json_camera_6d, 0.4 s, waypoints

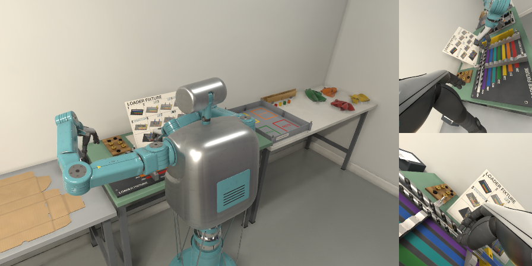R -239 61 1605, -16 77 62, -55 -59 59, 6, tips 15 37 124, 24 58 125, 6 58 125. L -506 70 1306, -5 86 50, -18 49 -85, 96, tips 15 12 123, 21 -106 124, 4 -106 125. Base. Camera 970, 5 -86 -50
{"right": {"position": [-0.239, 0.061, 1.605], "rotation": [-0.817, 0.256, -0.517, -0.555, -0.591, 0.586], "gripper": 0.006, "thumb": [0.015, 0.037, 0.124], "index": [0.024, 0.058, 0.125], "middle": [0.006, 0.058, 0.125]}, "left": {"position": [-0.506, 0.070, 1.306], "rotation": [0.983, 0.136, -0.127, -0.178, 0.487, -0.855], "gripper": 0.096, "thumb": [0.015, 0.012, 0.123], "index": [0.021, -0.106, 0.124], "middle": [0.004, -0.106, 0.125]}, "base": [0.000, 0.000, 0.000]}

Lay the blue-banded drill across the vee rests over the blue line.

{"right": {"position": [-0.288, 0.088, 1.579], "rotation": [-0.817, 0.254, -0.518, -0.553, -0.597, 0.581], "gripper": 0.000, "thumb": [0.017, 0.054, 0.117], "index": [0.023, 0.050, 0.122], "middle": [0.005, 0.050, 0.121]}, "left": {"position": [-0.506, 0.070, 1.306], "rotation": [0.983, 0.135, -0.128, -0.178, 0.489, -0.854], "gripper": 0.096, "thumb": [0.015, 0.012, 0.123], "index": [0.021, -0.106, 0.124], "middle": [0.004, -0.106, 0.125]}, "base": [0.000, 0.000, 0.000]}
